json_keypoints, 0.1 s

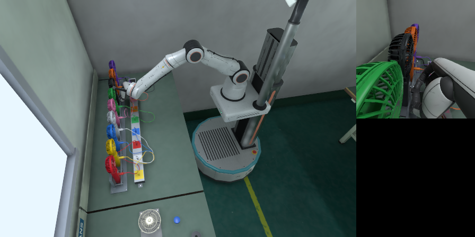R 822 -204 61, 49 -18 -85, -25 -97 6, 0, tips 23 54 153, 26 80 156, 9 64 89, -14 61 80, -31 59 73. Base. Camera 688 956 1137, -15 -62 -77, -97 25 -1
{"arm": {"points": [763.1, -182.9, 163.2, 824.1, -194.5, 60.1, 819.2, -213.8, 61.3], "thumb": [22.7, 53.7, 152.7], "index": [25.9, 79.9, 156.4], "middle": [9.2, 64.1, 89.1], "ring": [-14.1, 60.5, 79.9], "little": [-31.0, 59.0, 72.7]}, "base": [0.0, 0.0, 0.000]}

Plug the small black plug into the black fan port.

{"arm": {"points": [769.0, -183.2, 163.3, 830.1, -194.3, 60.1, 825.0, -214.1, 61.3], "thumb": [27.9, 76.0, 141.3], "index": [30.9, 56.7, 142.5], "middle": [9.3, 64.2, 89.6], "ring": [-14.3, 60.4, 79.6], "little": [-30.2, 58.7, 73.5]}, "base": [0.2, 0.1, 0.000]}
